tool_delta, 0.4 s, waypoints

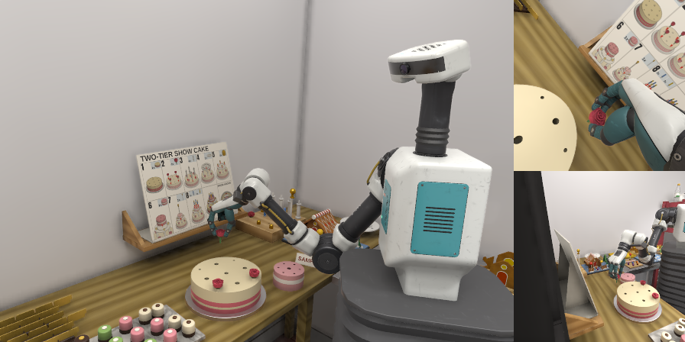R -103 517 1194, -7 100 2, -93 -7 37, 22, tips 15 28 124, 24 63 125, 6 65 125, -10 43 56, -22 42 51. Base. Camera 691, 1 25 97, 100 -4 0

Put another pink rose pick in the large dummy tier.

R593515522500502469485t502514496i499492497m500495498r499500500l500500500 B500500500
